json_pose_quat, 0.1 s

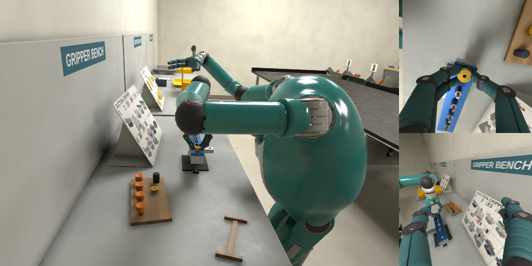R 523 -285 378, 24 96 -13, 97 -24 3, 126, tips 0 -75 146, 12 74 147, -12 74 147. L 379 57 125, -1 3 -100, 87 49 1, 18, tips 0 18 145, 12 -17 146, -12 -17 146. Base. Camera 222 1000 536, 15 -93 -35, -98 -18 5
{"right": {"position": [0.523, -0.285, 0.378], "rotation": [0.398, -0.584, -0.472, -0.527], "gripper": 0.126, "thumb": [0.000, -0.075, 0.146], "index": [0.012, 0.074, 0.147], "middle": [-0.012, 0.074, 0.147]}, "left": {"position": [0.379, 0.057, 0.125], "rotation": [0.011, -0.504, -0.863, -0.013], "gripper": 0.018, "thumb": [0.000, 0.018, 0.145], "index": [0.012, -0.017, 0.146], "middle": [-0.012, -0.017, 0.146]}, "base": [0.000, 0.000, 0.000]}

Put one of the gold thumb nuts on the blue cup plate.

{"right": {"position": [0.523, -0.285, 0.379]}, "left": {"rotation": [0.011, -0.673, -0.740, -0.012], "gripper": 0.003, "thumb": [0.000, 0.008, 0.142], "index": [0.012, -0.010, 0.144], "middle": [-0.012, -0.011, 0.144]}}
